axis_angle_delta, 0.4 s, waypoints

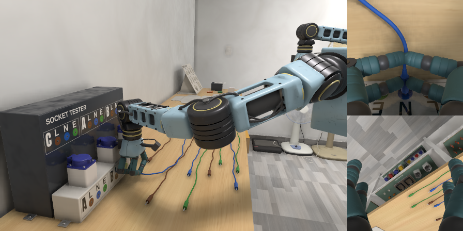R 344 -251 269, 0 0 -100, 0 100 0, 112, tips 19 -66 131, 19 66 131, -19 66 131, -19 -66 131. L 448 524 15, -1 -1 -100, -61 79 0, 0, tips 19 5 108, 19 -6 108, -19 -9 107, -19 9 107. Base. Camera -222 856 416, 78 -57 -26, -59 -81 0

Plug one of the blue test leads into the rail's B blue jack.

right position: 0.1 0.0 0.0; rotation: -0.82 0.58 -0.02 0.1
left position: 0.9 0.7 -0.1; rotation: -0.78 0.42 -0.47 0.2; thumb: 0.0 -1.4 -1.4; index: 0.0 2.0 -2.3; middle: 0.0 1.9 -1.9; ring: 0.0 -1.9 -1.9
base: 0.0 0.0 0.0
